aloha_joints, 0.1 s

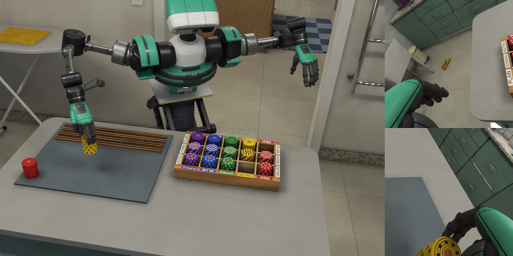R joints 69 118 -60 111 110 -50 -11, 405 -515 162, -1 0 -100, 100 9 -1, 45, tips 15 16 124, 24 76 125, 6 77 125, -10 42 56, -22 41 51. L joints 110 90 -64 119 89 -88 29, 442 363 293, 0 0 -100, -100 0 0, 96, tips 15 12 123, 21 -106 124, 4 -106 125, -13 -107 122, -28 -104 102. Torso joints 189. Base. Camera 1731 -615 1057, -78 30 -55, 35 94 2
[1.916, 1.568, -1.120, 2.082, 1.548, -1.534, 0.514, 1.00, 0.015, 0.012, 0.123, 0.021, -0.106, 0.124, 0.004, -0.106, 0.125, -0.013, -0.107, 0.122, -0.028, -0.104, 0.102, 1.212, 2.052, -1.047, 1.936, 1.928, -0.872, -0.198, 0.47, 0.015, 0.016, 0.124, 0.024, 0.076, 0.125, 0.006, 0.077, 0.125, -0.010, 0.042, 0.056, -0.022, 0.041, 0.051, 0.189, 0.000, 0.000, 0.000]

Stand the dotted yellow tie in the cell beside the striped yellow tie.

[1.914, 1.569, -1.122, 2.083, 1.547, -1.531, 0.514, 1.00, 0.015, 0.012, 0.123, 0.021, -0.106, 0.124, 0.004, -0.106, 0.125, -0.013, -0.107, 0.122, -0.028, -0.104, 0.102, 1.177, 1.981, -0.970, 2.031, 1.783, -0.874, 0.026, 0.32, 0.015, 0.029, 0.122, 0.023, 0.069, 0.124, 0.006, 0.069, 0.123, -0.010, 0.042, 0.057, -0.021, 0.041, 0.051, 0.189, 0.000, 0.000, 0.000]
